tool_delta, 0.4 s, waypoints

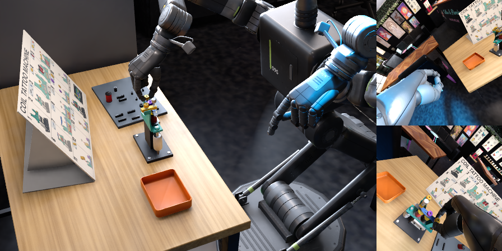R -114 781 1124, 0 100 1, -85 1 -52, 1, tips 16 36 124, 16 60 125, 6 44 65, -10 41 58, -21 41 53. L 236 636 801, 0 100 0, 90 0 43, 0, tips 33 -78 95, 28 -110 121, 6 -40 64, -10 -38 59, -22 -38 54. Base. Camera 1798, 0 62 78, 100 0 0

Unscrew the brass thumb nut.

R500501500499500407499t500508497i501491497m500501498r500501498l500501499 L500500500t500500501i500500500m500500500r500501500l500500500 B500500500
